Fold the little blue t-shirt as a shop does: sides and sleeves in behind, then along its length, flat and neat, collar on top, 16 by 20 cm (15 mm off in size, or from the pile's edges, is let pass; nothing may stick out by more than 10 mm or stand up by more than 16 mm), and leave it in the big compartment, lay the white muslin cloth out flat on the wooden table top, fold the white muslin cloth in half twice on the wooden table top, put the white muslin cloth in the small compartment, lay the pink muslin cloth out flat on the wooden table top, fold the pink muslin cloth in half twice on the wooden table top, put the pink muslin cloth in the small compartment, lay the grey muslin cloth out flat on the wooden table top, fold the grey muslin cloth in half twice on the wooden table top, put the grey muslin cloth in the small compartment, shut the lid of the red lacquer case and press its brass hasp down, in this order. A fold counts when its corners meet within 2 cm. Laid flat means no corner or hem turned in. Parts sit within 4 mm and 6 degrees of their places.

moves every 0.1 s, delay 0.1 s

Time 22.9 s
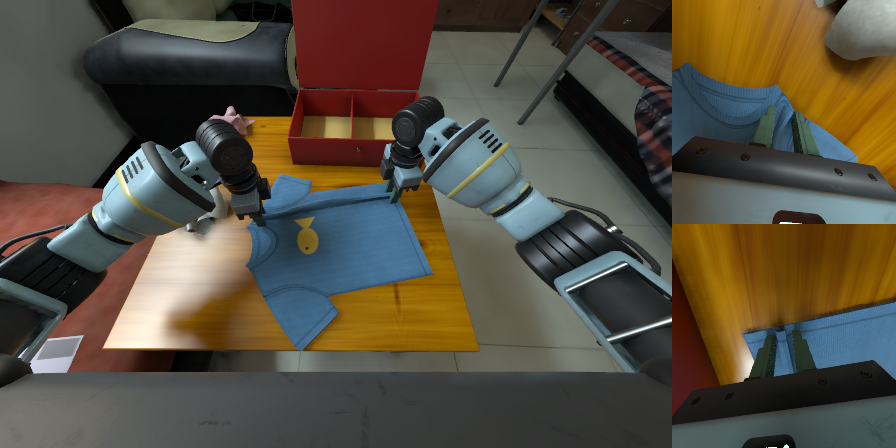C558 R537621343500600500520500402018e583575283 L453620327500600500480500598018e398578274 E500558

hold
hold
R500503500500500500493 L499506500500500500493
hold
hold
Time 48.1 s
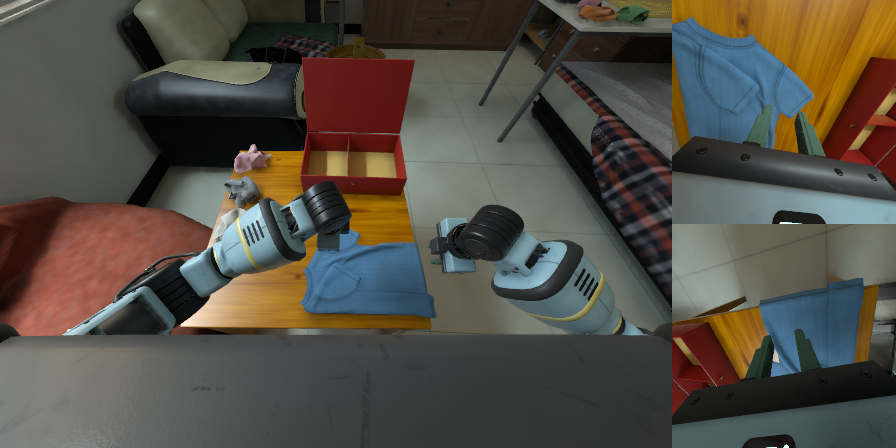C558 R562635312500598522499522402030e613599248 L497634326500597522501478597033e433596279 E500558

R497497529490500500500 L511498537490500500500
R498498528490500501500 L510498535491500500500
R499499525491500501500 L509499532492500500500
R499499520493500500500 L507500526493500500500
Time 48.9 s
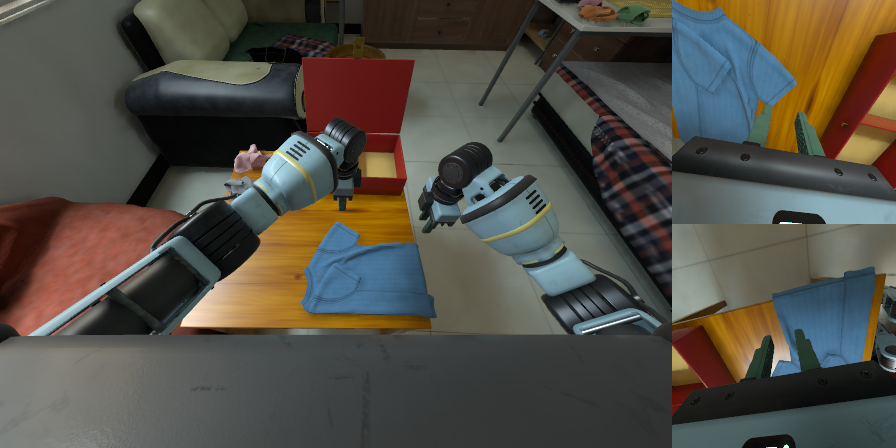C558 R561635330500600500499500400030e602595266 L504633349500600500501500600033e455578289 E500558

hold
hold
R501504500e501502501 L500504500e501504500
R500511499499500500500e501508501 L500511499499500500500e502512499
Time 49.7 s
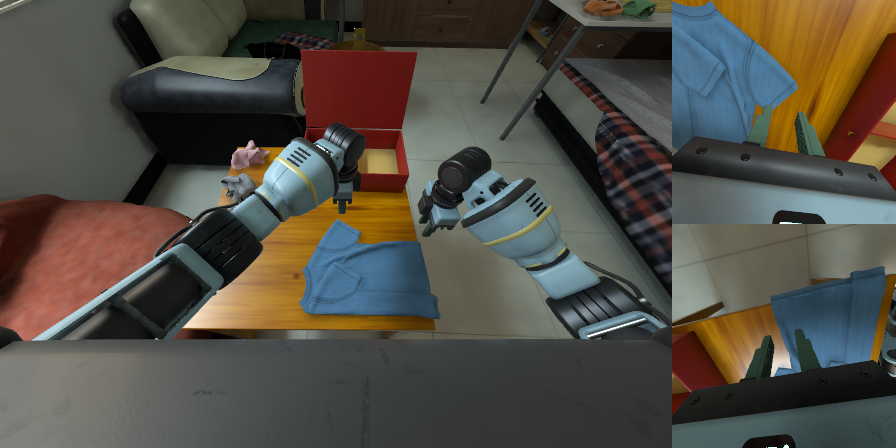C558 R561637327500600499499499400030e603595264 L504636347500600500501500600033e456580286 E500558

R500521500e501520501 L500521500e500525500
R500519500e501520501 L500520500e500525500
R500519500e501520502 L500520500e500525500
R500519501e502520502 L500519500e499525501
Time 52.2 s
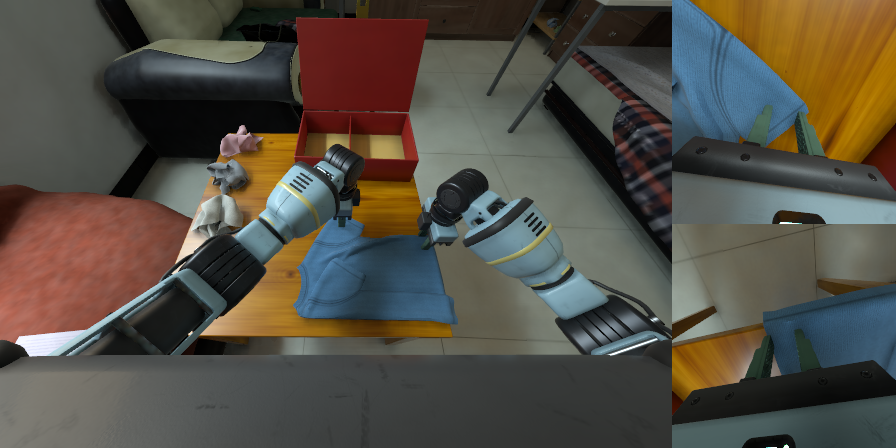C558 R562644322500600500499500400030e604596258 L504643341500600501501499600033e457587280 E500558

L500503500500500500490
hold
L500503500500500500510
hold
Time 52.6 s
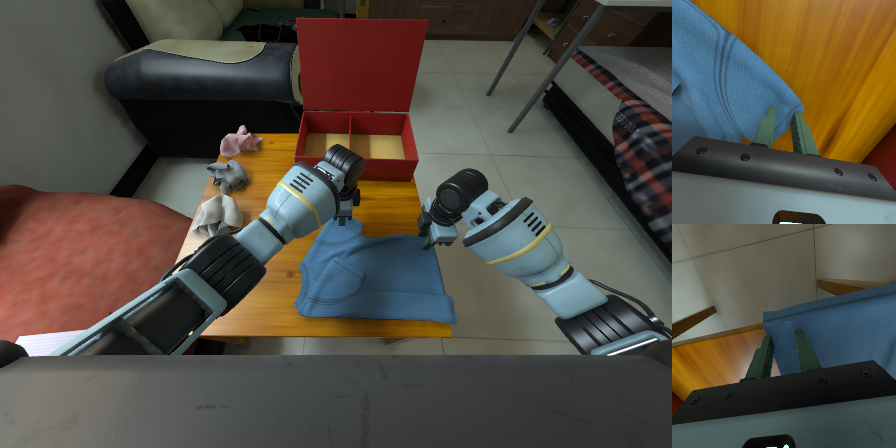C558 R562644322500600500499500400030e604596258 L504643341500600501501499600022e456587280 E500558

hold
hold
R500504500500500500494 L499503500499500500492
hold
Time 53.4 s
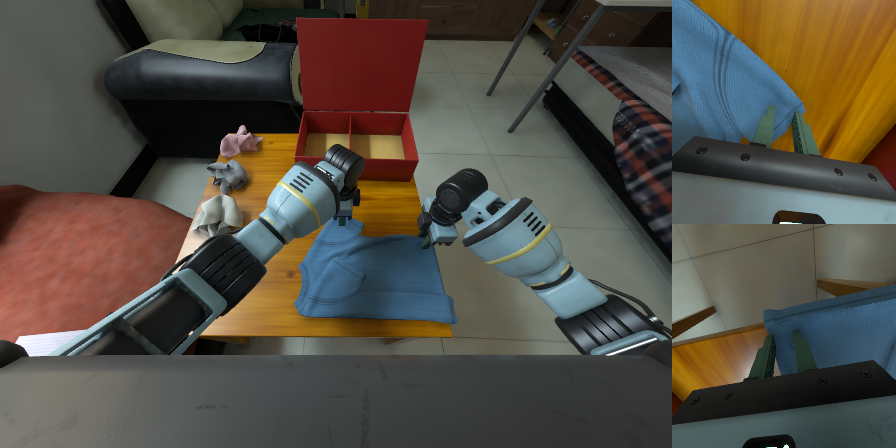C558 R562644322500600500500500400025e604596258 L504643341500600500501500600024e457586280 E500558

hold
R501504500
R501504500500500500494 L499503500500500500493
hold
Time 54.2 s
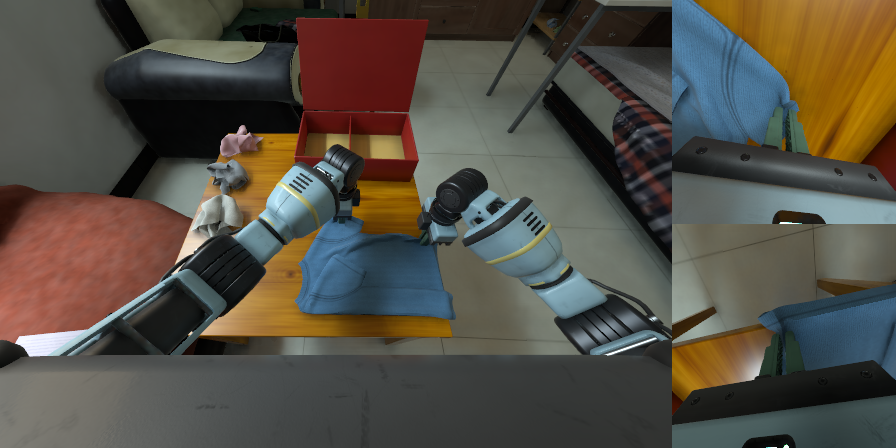C558 R562644322500600500499500400006e604596258 L504643341500600500501500600006e457586280 E500558

L500503500500500500495
hold
hold
hold
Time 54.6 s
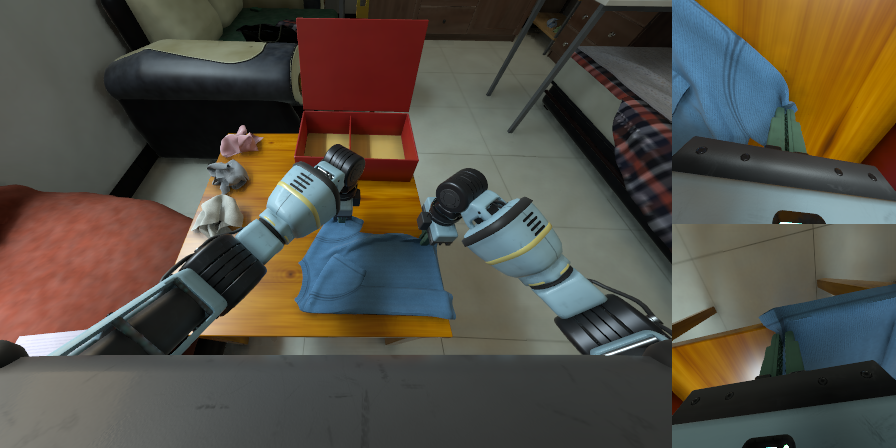C558 R562644322500600500499500400006e604596258 L504643341500600501501499600002e457586280 E500558

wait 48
R500503500501500500500 L499500500500500500500
R500501500502500500500 L499495499501500500500
R500499500503500500500 L499489499502500500500
R500496499504500500495 L500484498503500500500
R501494499505500500500 L500482496504500500500
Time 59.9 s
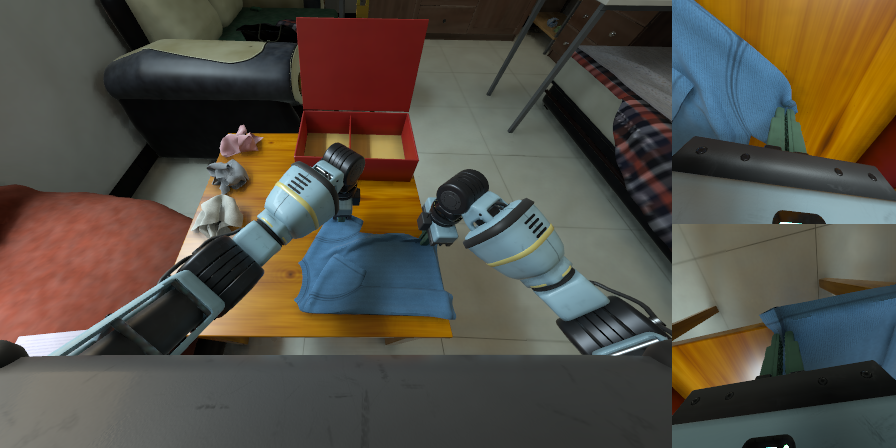C558 R562643321500600503499503400006e605596256 L504639340500600503501497600002e454588279 E500558

R500494499505500500500 L499482495504500500500
R500494499505501500500 L499482495504500500500
R500495498506501500500 L500482494505500500500
R500496498506500499500 L499483491505500500500
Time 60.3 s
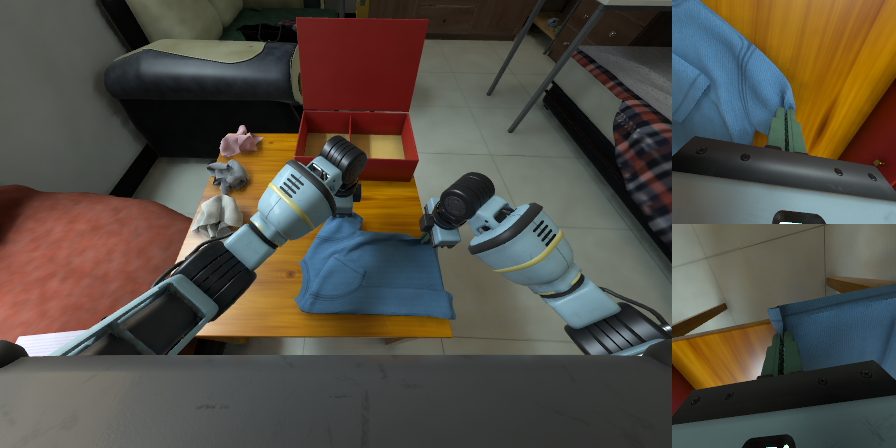C558 R562641321500599511498511401004e608596254 L504631338500600510501490600002e450591278 E500558

R500496497506500499500 L499484489505500500500
R500496497507500500500 L499484488506500500500
R501496497507500500500 L499485486506500500500
R500496496507500500500 L500487485506500500500
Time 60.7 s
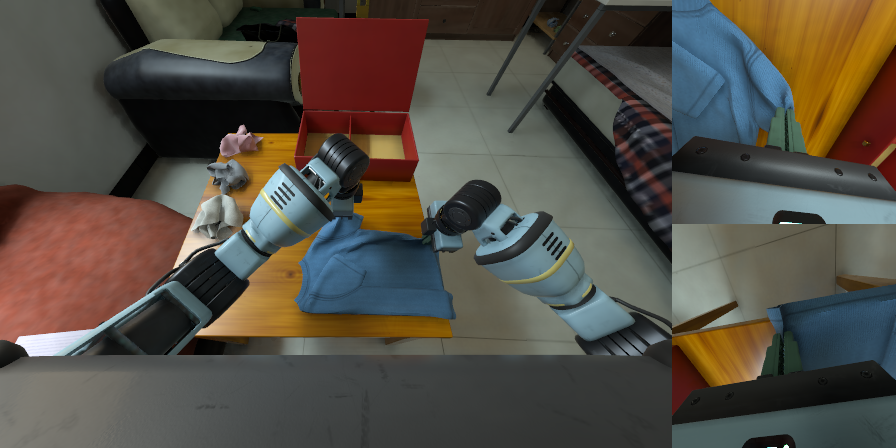C558 R562639320501598521499521402004e611596250 L503624333500598519501481598002e446595275 E500558

R500497496507500500500 L499489485506500500500
R500497496507500500500 L499491484506500500500
R500497496507500500500 L500491484506500500500
R501497496507500500500 L499492483506500500500
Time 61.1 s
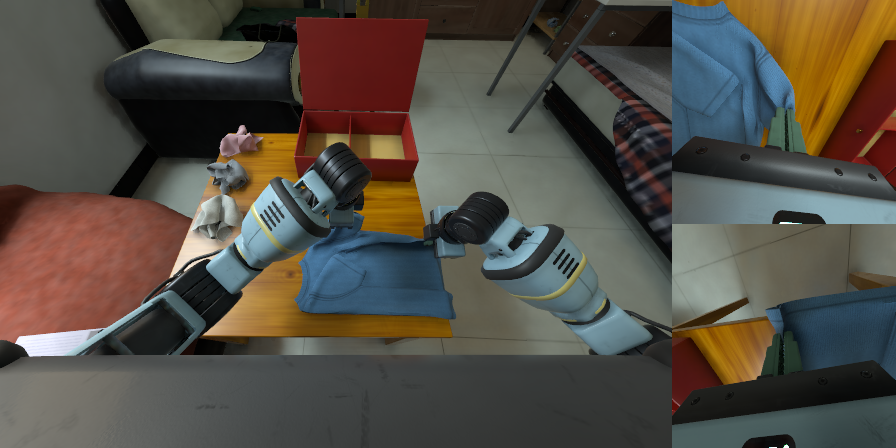C558 R562637318501595531499531405004e614597245 L503619326501596528501472596002e443598272 E500558

R500498495507500500500 L499492482506500500500
R500498495507500500500 L500494482506500500500
R500499496507500500500 L500495483506500500500
R500499497505500500500 L500497486504500500500
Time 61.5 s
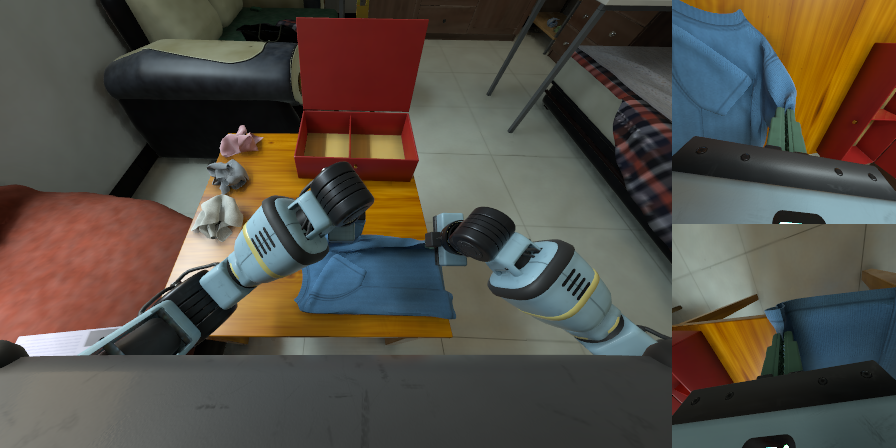C558 R562636316501591541499541409004e617597240 L503616319501593537501463593002e440602268 E500558

R500499497503500500500 L499499490502500500500
L500500495501500501500
R500500500501500500500
hold
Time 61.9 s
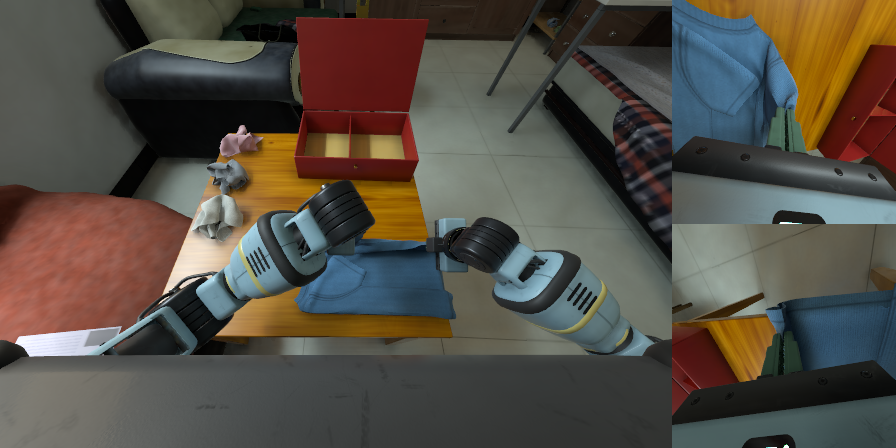C558 R562636315501589545499545411004e617597239 L503615315500592540502460592002e440603267 E500558

hold
hold
hold
hold
hold
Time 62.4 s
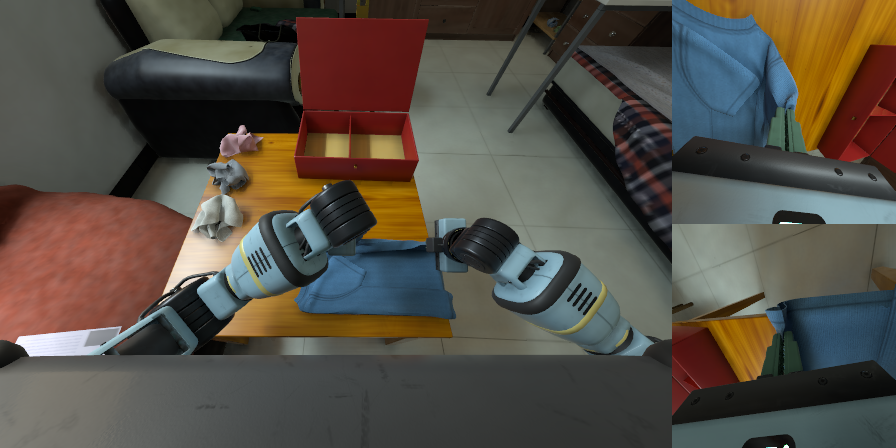C558 R562636315501589545499545411004e617597238 L503615315500592540502460592002e440602267 E500558

hold
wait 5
R500501499501500500500 L500500497502500500500
R500501498502500500500 L500501493503500500500
R500500496504500500500 L500503488503500500500
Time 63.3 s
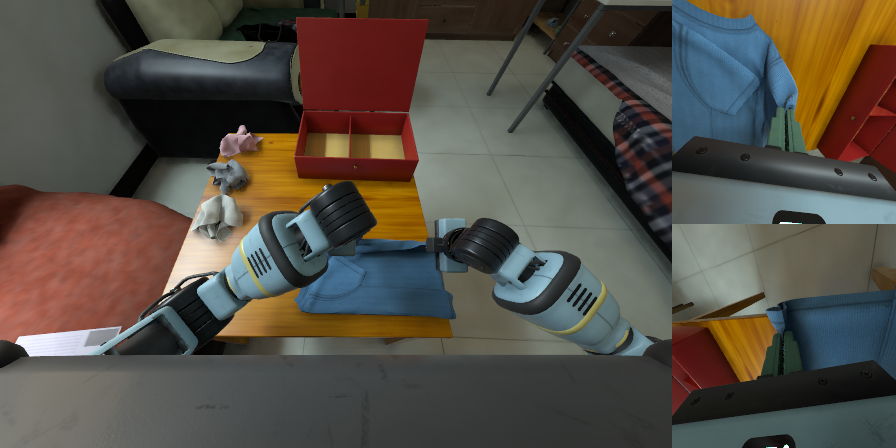C558 R562636315501589546499546411004e618597238 L503615314500591542502458591002e439603267 E500558

R500500495505500500500 L500505485504500500500
R500501495505501500500 L500506484505500500500
R500501496505501499500 L500507483506500500500
R500502496506500499500 L500508483506500500500
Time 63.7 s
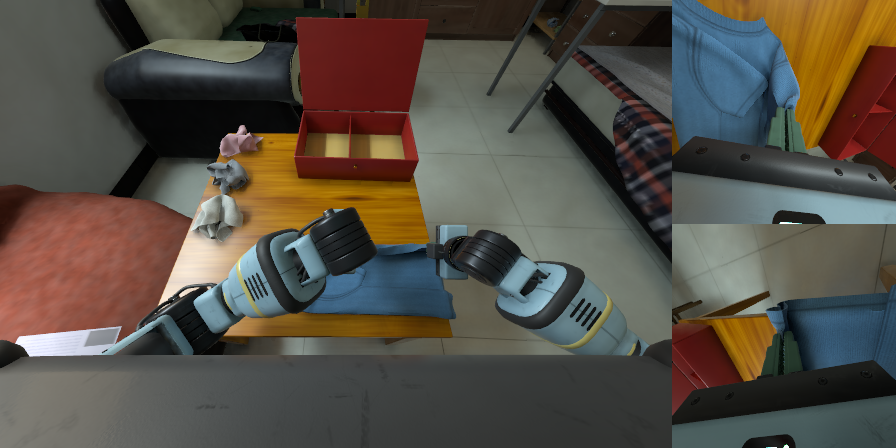C558 R562636313501585552498552415004e619597234 L503617307500588548502452588002e437607262 E500558

R500501496506500500500 L500508484505500500500
R500501495505500500500 L500509485505500500500
R500502496505500500500 L500510486505500500500
R500503496505500500500 L500512486505500500500
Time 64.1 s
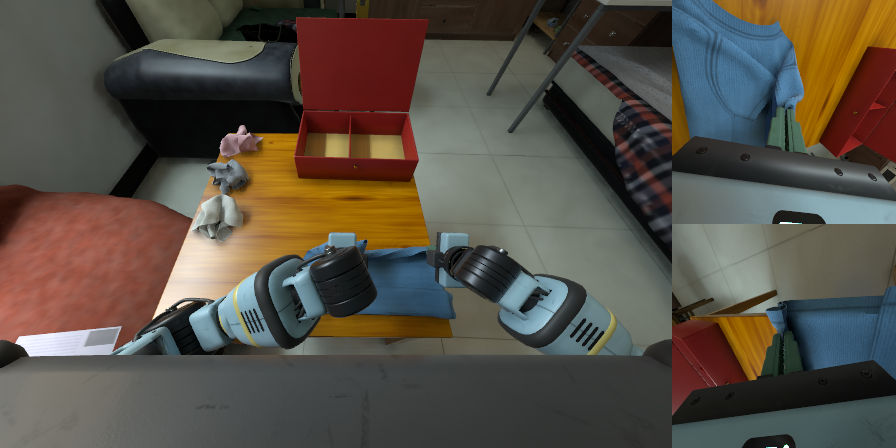C558 R562636311501581559499559419004e620597229 L503621300500584555502445584002e434610258 E500558

R500502497504500500500 L500513486505500499500
R500503497504500500500 L500514487505500500500
R500503497504500500500 L500514488505500500500
R501504497505500500500 L499515489505500500500
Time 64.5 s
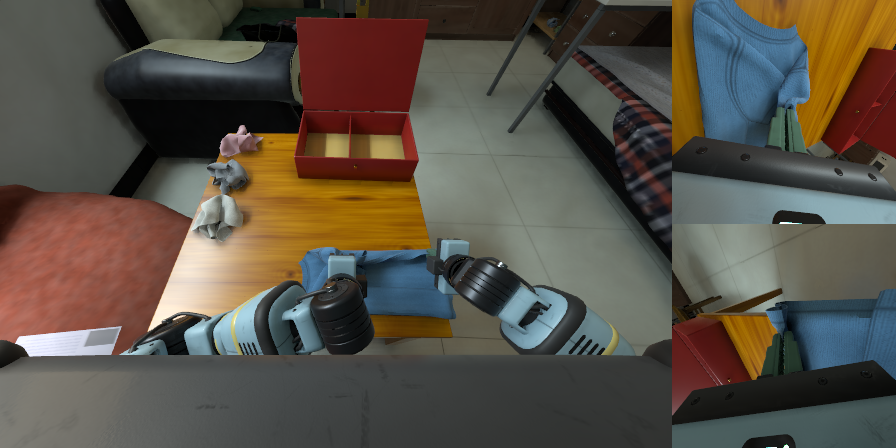C558 R561638309501577564499564423004e621597226 L503627295501579561502439579002e431612253 E500558

R501504497505500500500 L500515490505500500500
R500505497504500500500 L500515491505500500500
R500504498504500500500 L500514493505500500500
R500503499503500500500 L500512495
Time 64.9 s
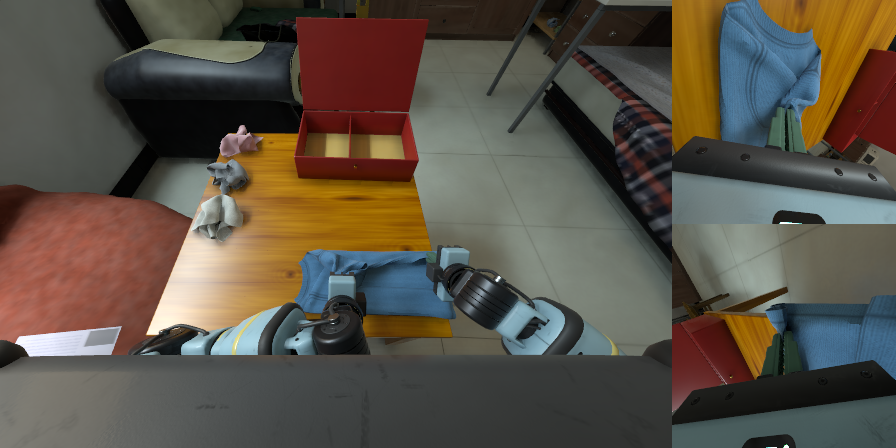C558 R561639308501573569499569427004e621598222 L502634290501574567502433574002e428614248 E500558

R501502499502500500500 L500508497502500500500
R500502500 L500504499
R500501500
hold
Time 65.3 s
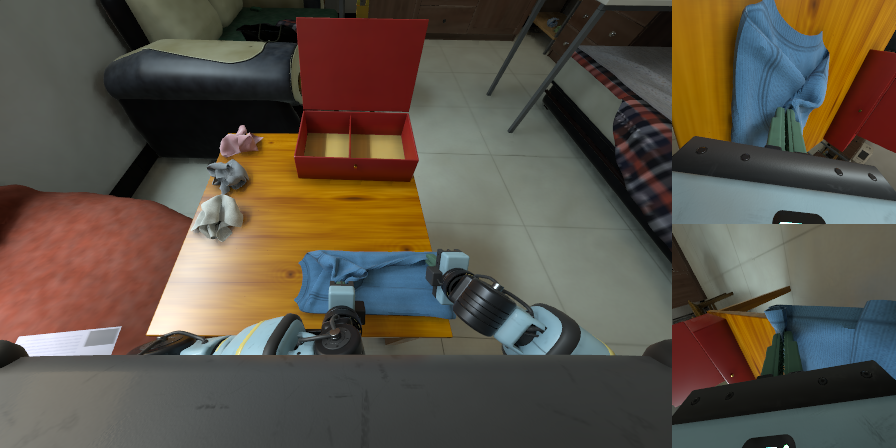C558 R562640308501571570499570429004e621598221 L503637289501572569501431572002e427614247 E500558

hold
R500500499 L499503499
R500501499 L499505498
R500501499 L499504499
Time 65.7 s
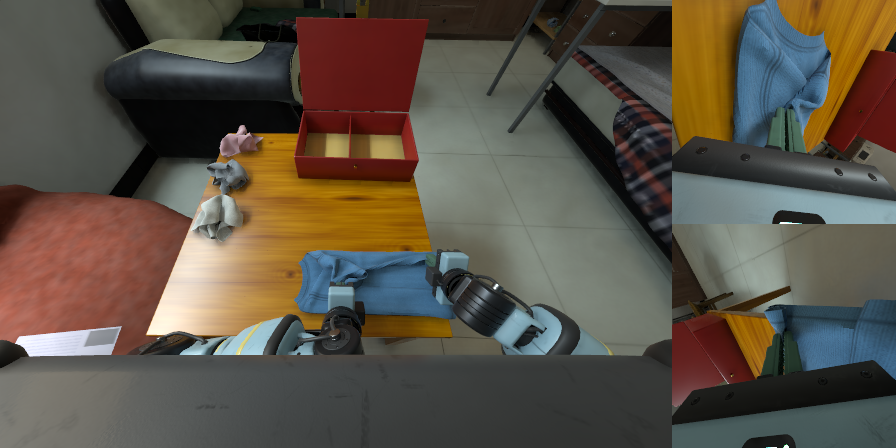C558 R562640307501571570499570429004e621598221 L502638289501572569502431572002e427615247 E500558

hold
hold
hold
R500498502500500500510 L500499501500500500510
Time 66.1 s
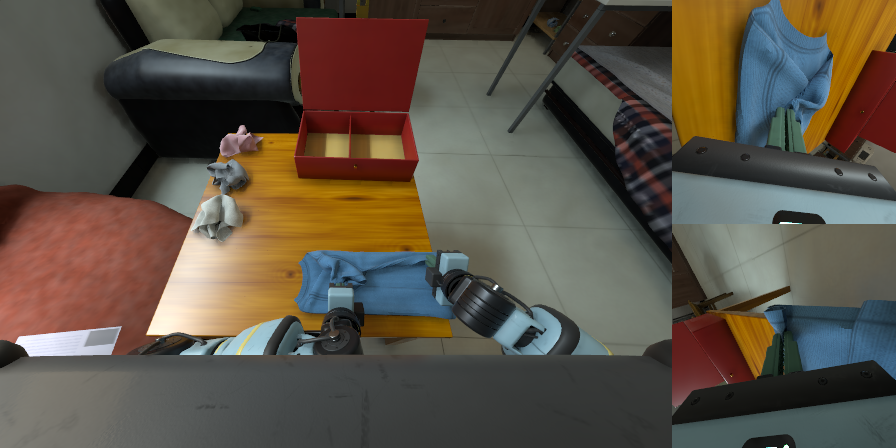C558 R561640307501571570499570429004e621598220 L502638289501572569502431572002e426615246 E500558

R500497503500500500518 L500497502500500500519
R500496503 L500496503
R500497502500500500511 L500496504500500500514
R500496504 L500496504
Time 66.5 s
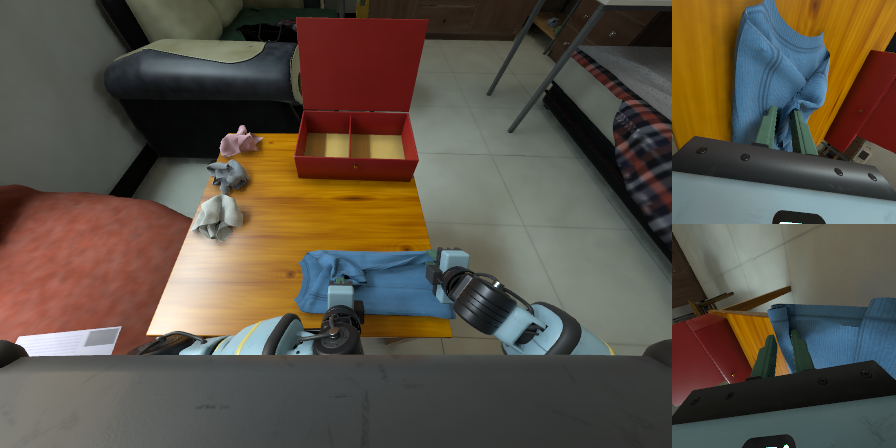C558 R561638309501571571499571429032e621598222 L502637290501572569501431572032e427614247 E500558

R500498503 L500496503
hold
hold
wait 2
R500500497 L500500498
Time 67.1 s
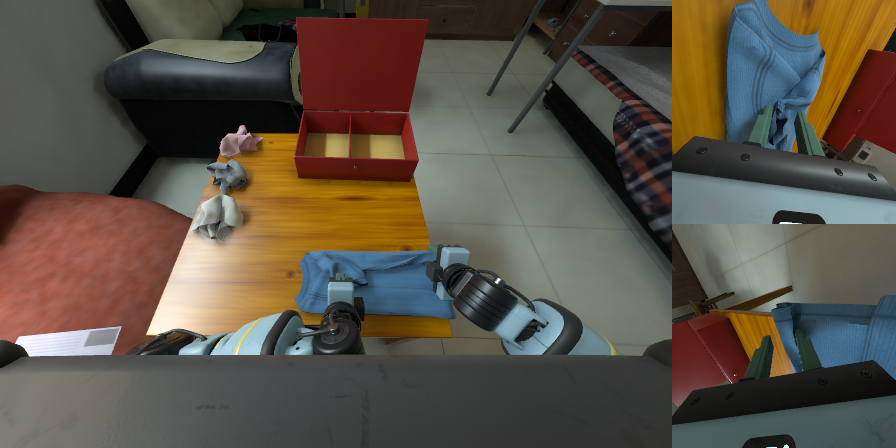C558 R562638309501571571499571429032e621598222 L502636291501572569502431572032e427614248 E500558

R500500494 L500500494e500500501
R500500490 L500500490
R500499487 L500499488
R500499487 L500499487
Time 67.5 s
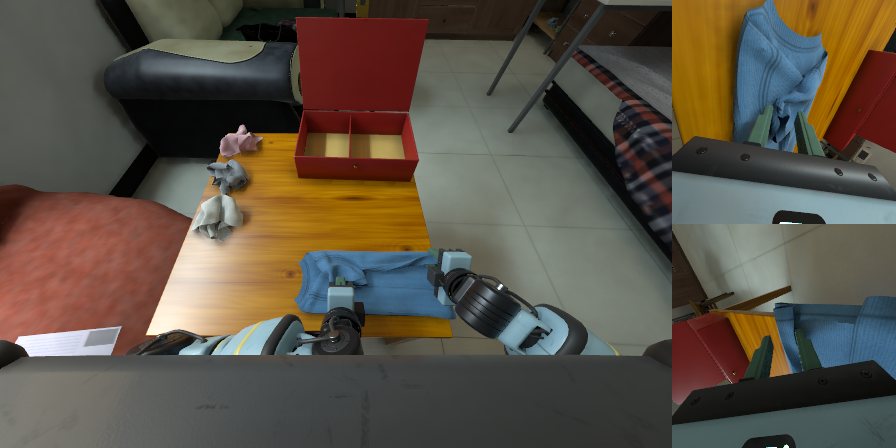C558 R561638305501571571499571429032e622597220 L502635287501572569501431572032e427614247 E500558

R500499488 L500499488
R500497489 L500497490
R500494490 L500494490
R499492492 L500491492
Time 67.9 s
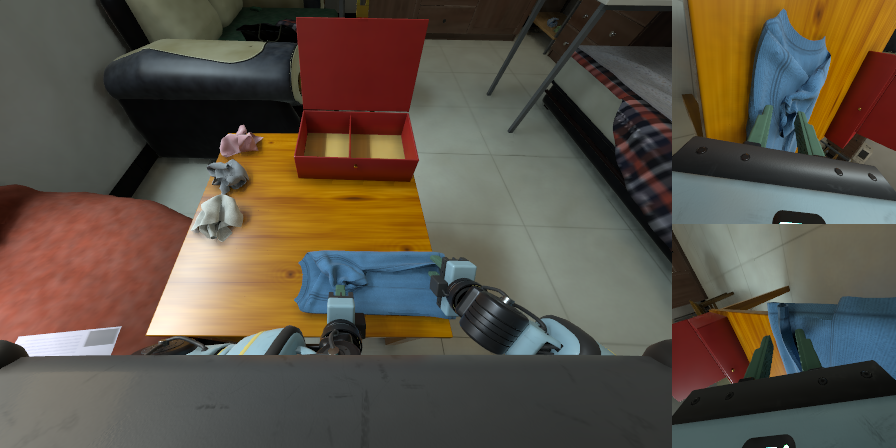C558 R561636300501571571499571429032e624595217 L502634282501572569502431572032e427615245 E500558

R499490493 L500489494
R499491495 L500490495
R499493497 L500492497e503502495
hold
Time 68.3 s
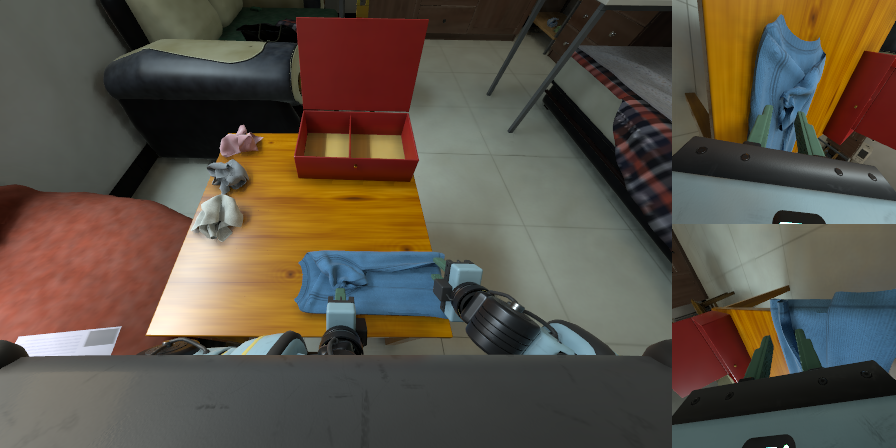C558 R561632298501571571499571429032e624595216 L502630280501572569502431572032e429616244 E500558

R500499500 L500499500
hold
hold
R500500502498500499497 L500500503499500500500
R501500504496500499493 L500500507497500500494
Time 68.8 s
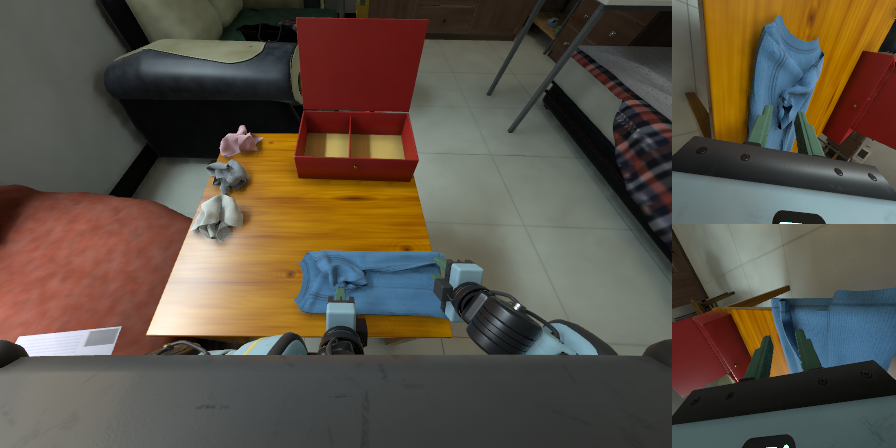C558 R561632298501572570499570428029e624595217 L502629281501573569502431573032e429616244 E500558

R501500506494500500500 L500500511495500500500
R501500508493500501495 L500500514493500500491
R501500509492500501500 L500500515491500500500
R502500509491500500495 L499500515491500500495
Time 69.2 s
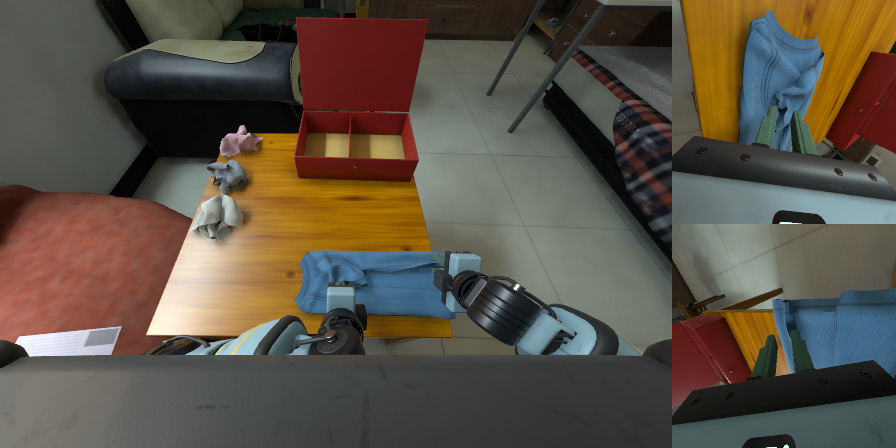C558 R562632302501578562499562422020e623595223 L502630286500580561501439580020e431615246 E500558

R502500509490500500500 L499500515491500500500
R501500509490500500496 L500500515491500500495
R501501509491500500500 L500499514492500500500
R500502509491500500497 L500499514492500500500
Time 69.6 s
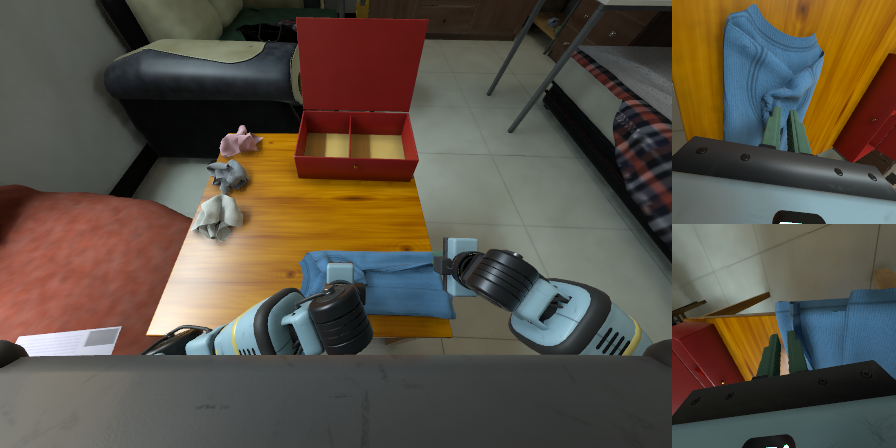C558 R562633306501587550499550413011e621595231 L502629293500587550501450587010e433614250 E500558

R501502509490500500500 L500501514491500500500
R501502510491500501500 L500502513491500500496
R501504510491500501500 L500505514491500500500
R501506510491500500494 L500508514491500500495
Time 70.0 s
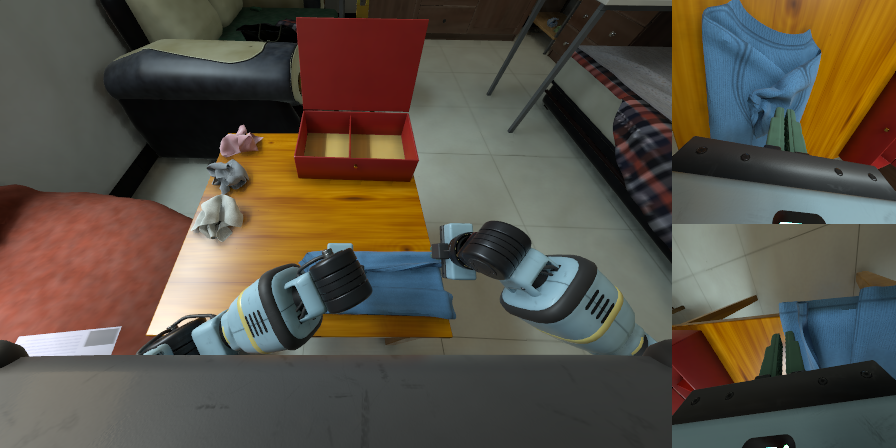C558 R563634310501593537498537407007e618596238 L502630299500593537501463593003e436612254 E500558

R500508508491500500500 L500512512491500500500
R500510506492500500500 L500513508492500500500
R500512502495500500500 L500514502495500500500
R500512498498500500500 L500514498
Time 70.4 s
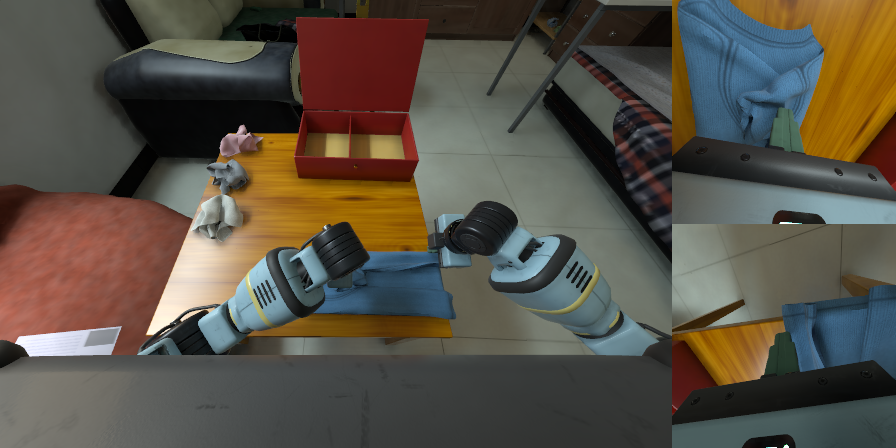C558 R563638312501596526498526404000e615597243 L502636302500597526501474597000e438611255 E500558

R500510495 L500511494
R500506494 L500507491500500500500
R500503492 L500504489
R500502491 L499501487
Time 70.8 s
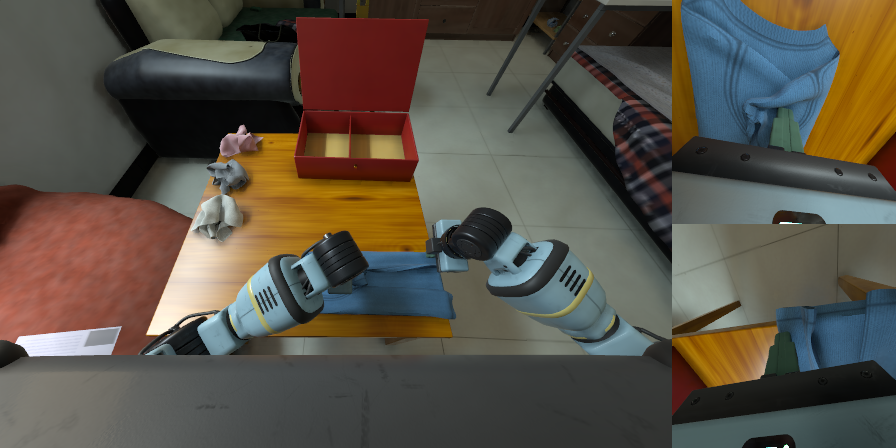C558 R563642310501597526498526403000e615598241 L502640299500597526501474597000e437613252 E500558

R500501490 L498500484
R500501489 L498501483
R500501488 L498501483
R500501488 L499501483
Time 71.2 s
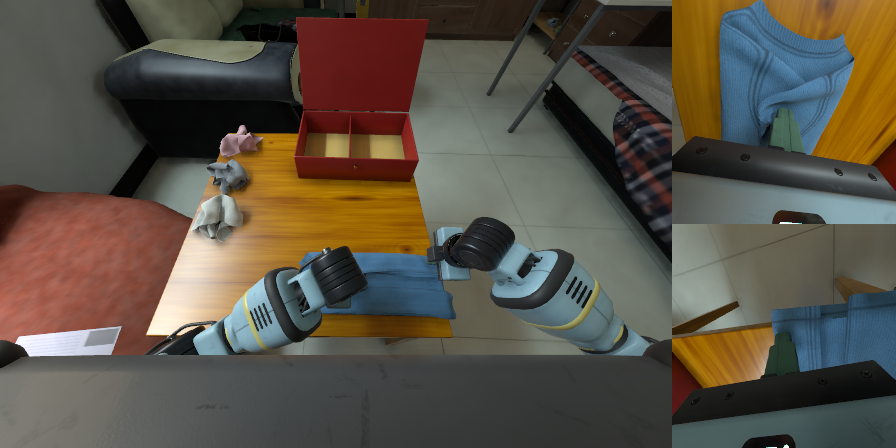C558 R563642305501597526498526403000e617597237 L501640291500597526501474597000e435615248 E500558

R500501488 L499500483
R500502487 L499500483
R500501487 L499501483
R500501486 L499501483
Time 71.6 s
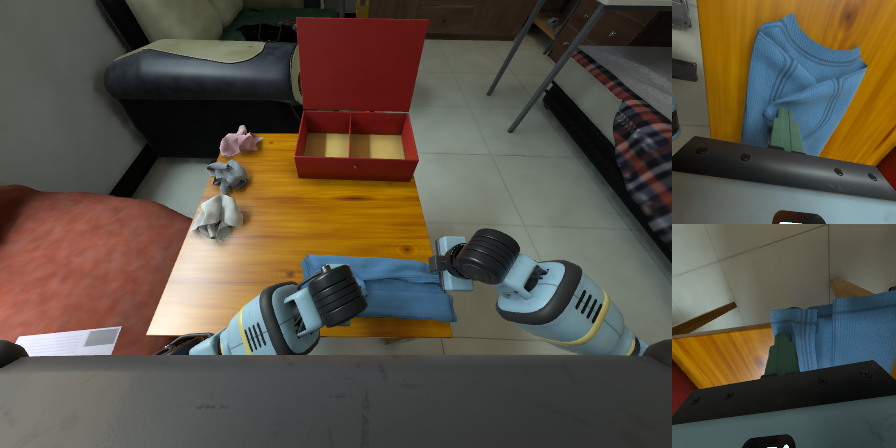C558 R563642299501597526498526403000e619597234 L501640284500597526501474597000e434616244 E500558

R500501487 L499500485
R500502489 L499500486
R500500491 L499499489
R500498493 L499498492
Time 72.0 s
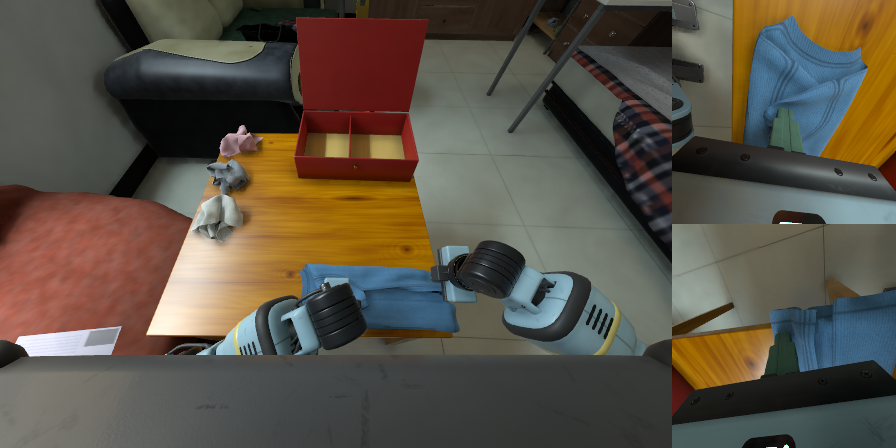C558 R563642295500597526498526404000e621596231 L500640278500597526501474597000e433617241 E500558

R500495495 L500494494e499499503
R500491496 L501490495500501499500e490488529
R500488496 L500487496500500500500e483476551
R500485497 L498486497e487472553
